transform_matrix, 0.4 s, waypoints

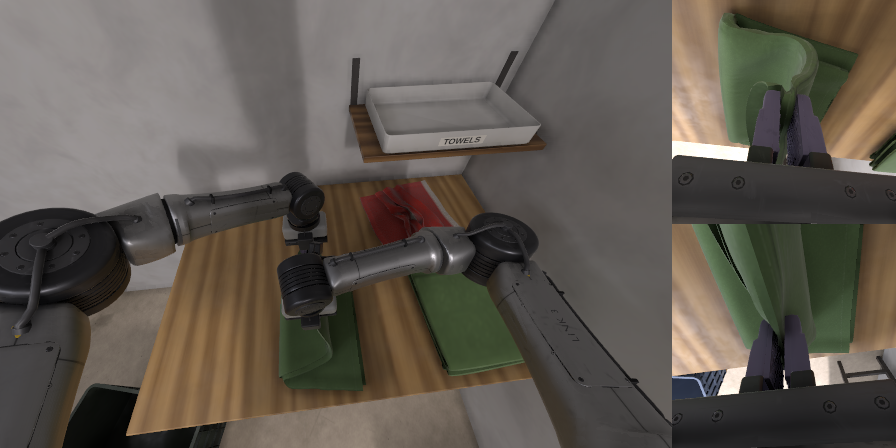R 405 3 149, 10 -1 -99, -8 -100 0, 6. L 557 -6 148, -10 1 -100, -8 -100 0, 11. Base. Camera 233 -14 666, 59 -11 -80, -19 -98 0
right matrix: 0.991 -0.082 0.102 0.405 -0.081 -0.997 -0.013 0.003 0.103 0.005 -0.995 0.149; gripper: 0.006
left matrix: 0.992 -0.083 -0.096 0.557 -0.082 -0.997 0.008 -0.006 -0.096 0.000 -0.995 0.148; gripper: 0.011
base: 0.000 0.000 0.000

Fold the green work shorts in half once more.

right matrix: 0.991 -0.082 0.103 0.411 -0.081 -0.997 -0.011 0.069 0.104 0.003 -0.995 0.190; gripper: 0.005
left matrix: 0.992 -0.076 -0.104 0.563 -0.075 -0.997 0.009 0.061 -0.105 -0.001 -0.994 0.190; gripper: 0.006
